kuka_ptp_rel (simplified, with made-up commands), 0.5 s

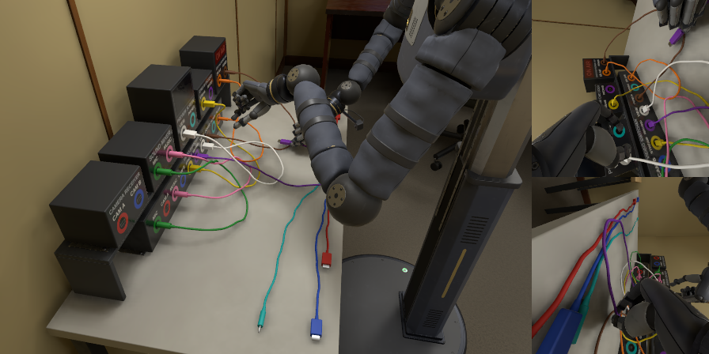R joints 3 58 -65 112 -58 -19 36, 367 -174 27, 75 -5 -65, 10 99 5, 0, tips 15 37 124, 17 53 126, 7 43 67, -9 40 59, -21 40 53. L joints 24 18 -59 115 -9 -67 -16, 500 -7 184, 70 28 -65, -38 93 0, 15, tips 15 -26 124, 15 -68 125, 6 -43 74, -10 -41 66, -22 -39 60. Torso joints 800. Base. Camera 266 829 673, 15 -78 -61, -98 -18 0

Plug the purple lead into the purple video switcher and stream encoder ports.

R: PTP_REL {A1 1.91, A2 1.43, A3 -1.91, A4 3.01, A5 4.70, A6 -1.89, A7 -3.66}
R: SET_middle({middle_x 0.0, middle_y 1.1, middle_z -2.5})
R: SET_ring({ring_x -0.5, ring_y 0.8, ring_z -1.0})
R: SET_little({little_x -0.3, little_y 0.9, little_z -1.0})
